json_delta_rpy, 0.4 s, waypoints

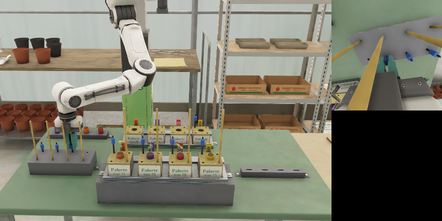R 811 -153 86, 0 0 -100, 1 -100 0, 12. Base. Camera 1903 263 738, -91 -3 -41, -4 100 0

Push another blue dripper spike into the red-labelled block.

{"arm": {"position": {"x": -2.8, "y": 6.8, "z": 77.6}, "rotation": {"roll": -0.1, "pitch": 0.1, "yaw": 0.0}, "grip": 0.08}, "base": {"forward": 0.0, "left": -0.2, "turn_left": 0.0}}
